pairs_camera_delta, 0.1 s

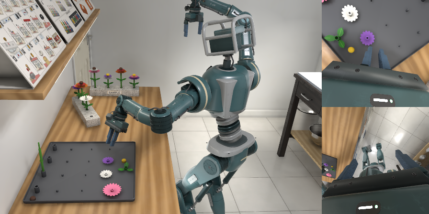R 191 -441 1827, -4 89 45, 75 -27 61, 110. L -243 171 1467, -34 93 11, -73 -34 60, 20. Base. Camera 899, 4 -89 -45

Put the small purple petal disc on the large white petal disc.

R: position x=+0 y=+0 z=+0 | L: position x=+12 y=+19 z=-19 rotation rx=+0.0 ry=-3.8 rz=-2.4 | base forward=+0 left=+0 turn_left=+0.0
